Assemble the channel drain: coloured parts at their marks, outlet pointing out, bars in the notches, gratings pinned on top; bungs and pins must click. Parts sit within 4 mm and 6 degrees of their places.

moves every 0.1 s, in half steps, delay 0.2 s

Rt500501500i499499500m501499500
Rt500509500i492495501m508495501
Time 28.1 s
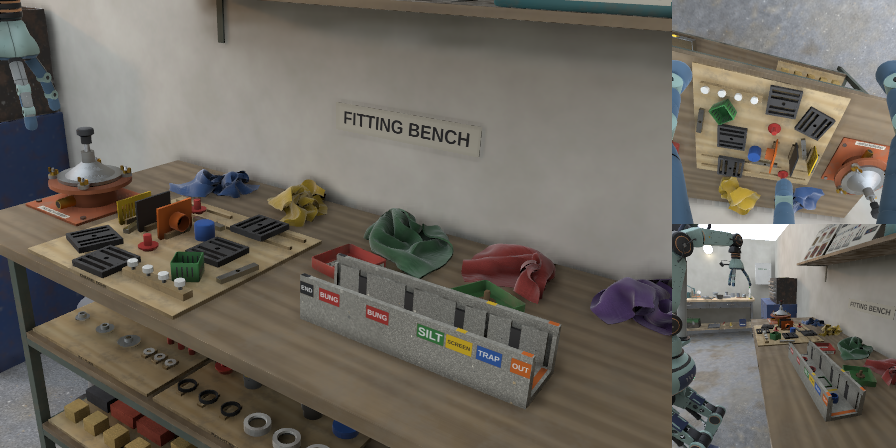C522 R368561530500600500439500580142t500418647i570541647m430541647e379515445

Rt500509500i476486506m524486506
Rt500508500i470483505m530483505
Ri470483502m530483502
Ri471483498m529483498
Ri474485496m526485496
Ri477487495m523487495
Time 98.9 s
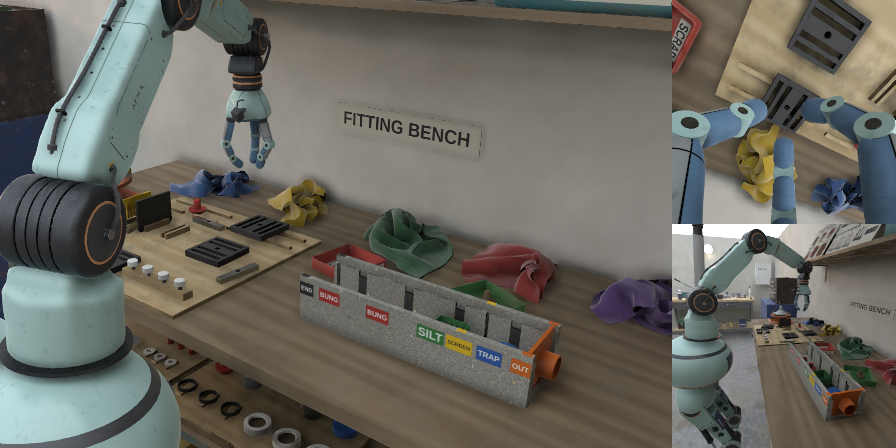C522 R453598595501600499420502560032t500476647i521512647m479512646e433515516

R440520561
R457526545
R477526524
R494524508
hold
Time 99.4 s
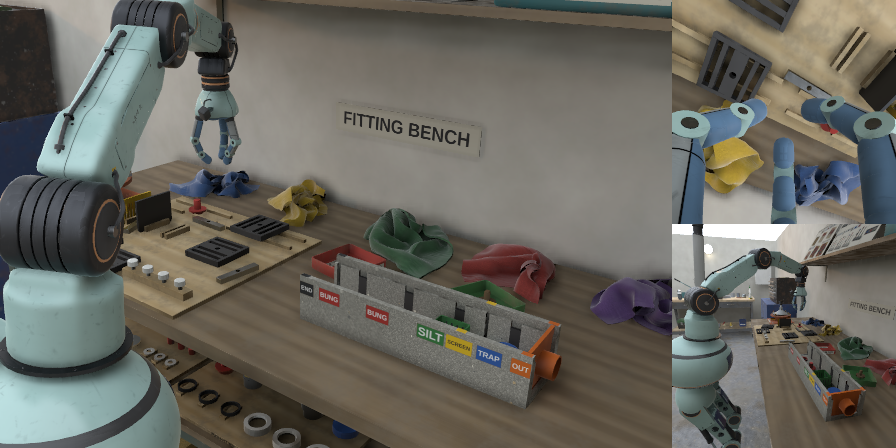C522 R436604612500600499420501560032t500476647i521512647m479512646e427529527

R501504498
hold
hold
hold
hold
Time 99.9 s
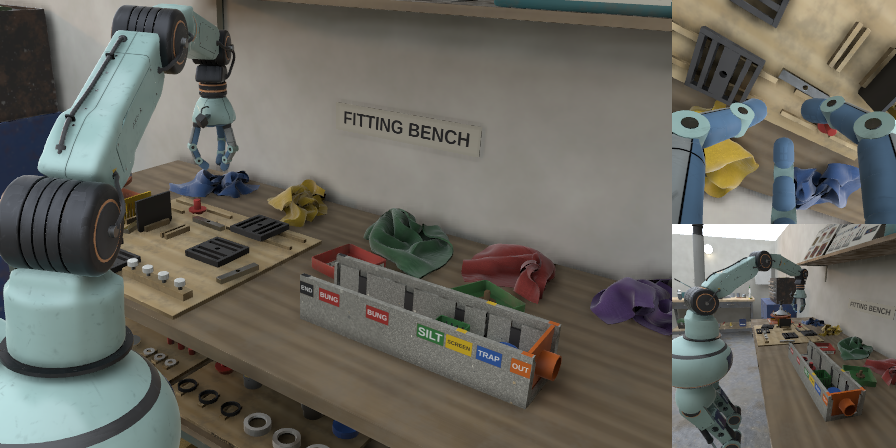C522 R436606613500600500420500560032t500476647i521512647m479512646e427529527

hold
R502498501
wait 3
B500502500
B502507500
B504515500
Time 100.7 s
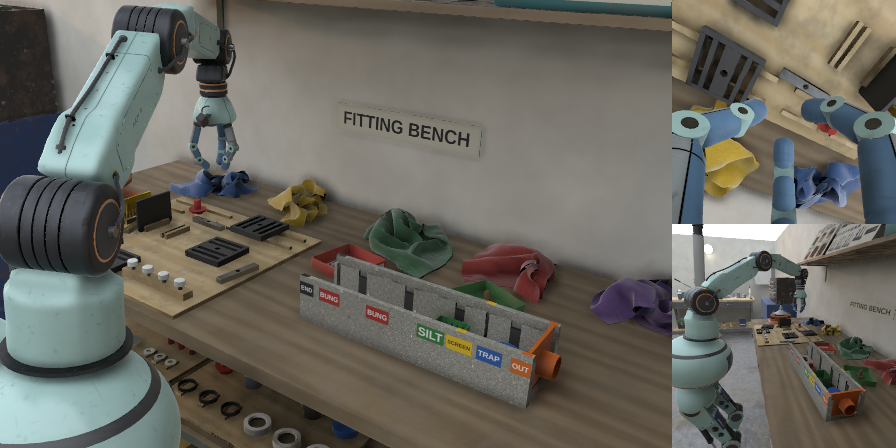C522 R436606613500600500420500560032t500476647i521512647m479512646e427529528

B505522500
B507528499
B508531499
B507531500
B507530500
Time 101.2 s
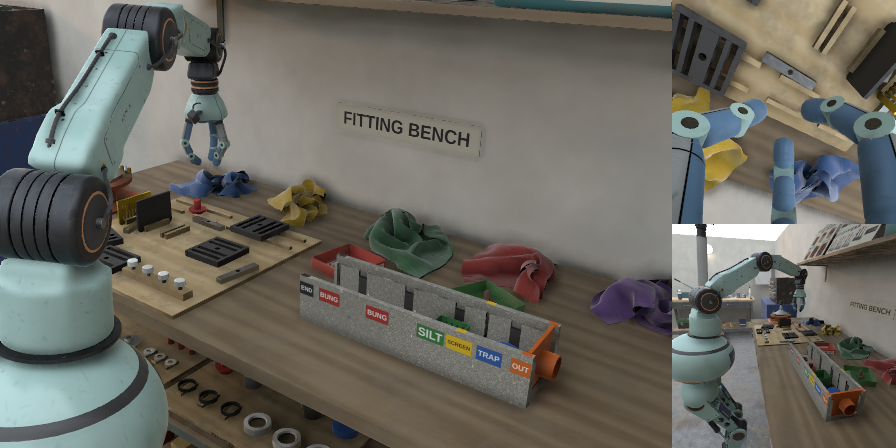C522 R427606624500600500420500560032t500476647i521512647m479512646e419529537

B506527500
R500500500 B505521500
B504515500
hold
hold
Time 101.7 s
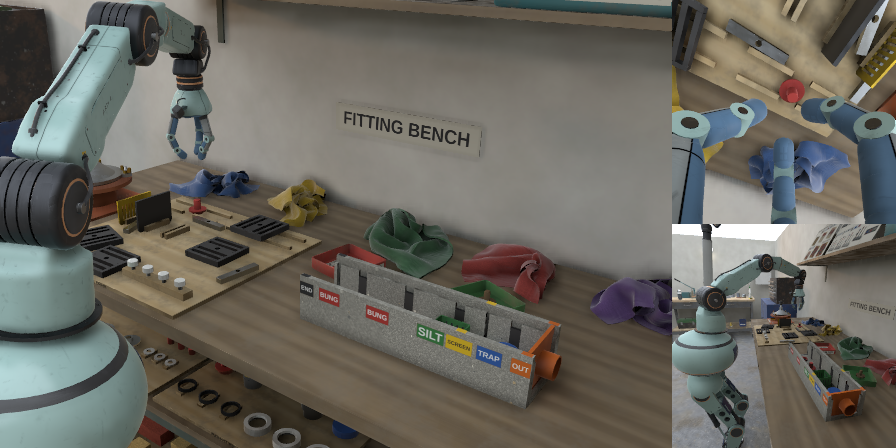C522 R419606633500600499420500560032t500476647i521512647m479512646e410529548

hold
hold
hold
hold
hold
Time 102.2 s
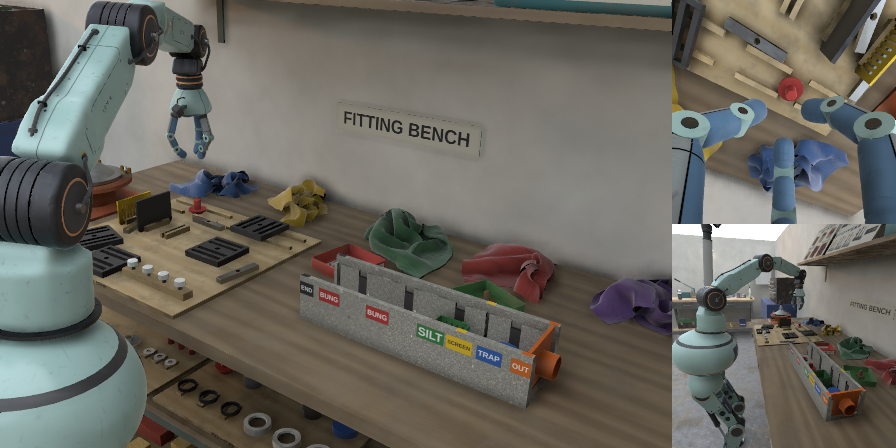C522 R419606633500600500420500560032t500476647i521512647m479512646e410529548

R501508503
R499518506
R498536513
R497550519
R496566525
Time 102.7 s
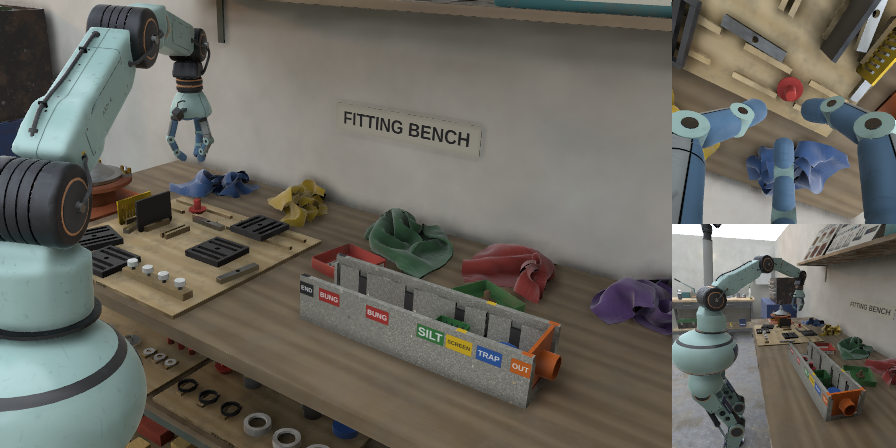C522 R419610635500600499420500560032t500476647i521512647m479512646e410532550

R494576529502498501500
R494572526
R496560521
R497540514
R500524509
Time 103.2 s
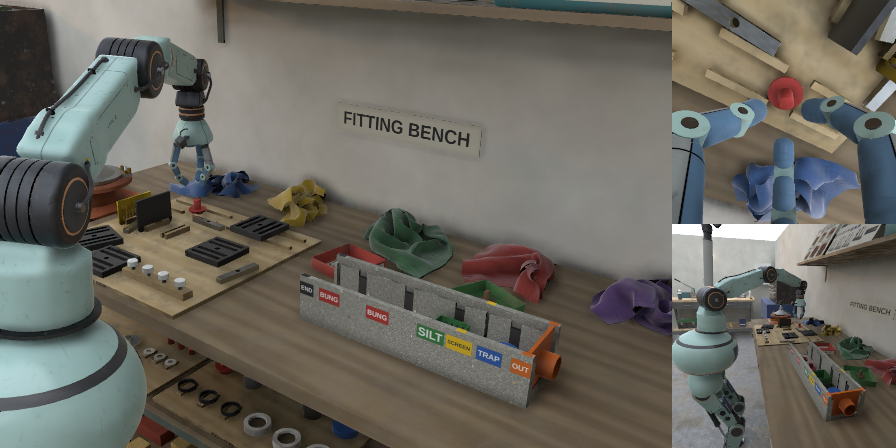C522 R418630641499600500420500559032t500476647i521512647m479512646e410548556

R500510504
hold
hold
R500508500
R499516502
R499526502
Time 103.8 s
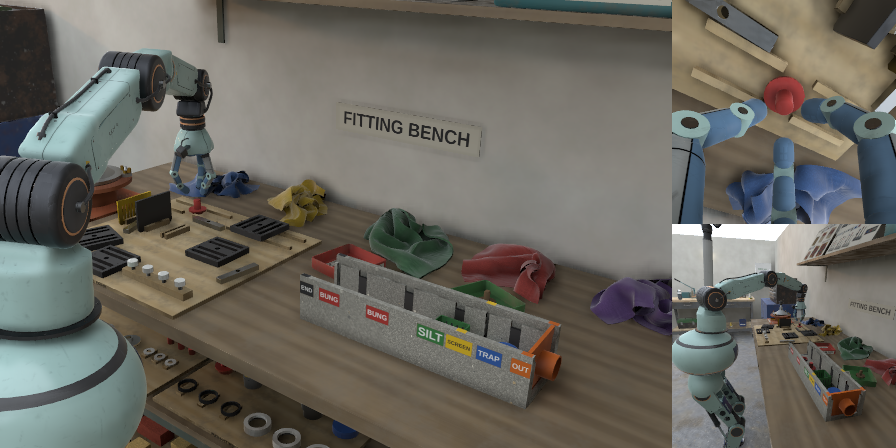C522 R418632642499600500420499559032t500476647i521512647m479512646e409551558

R499532502
R500530500
R502520501
hold
R500502500
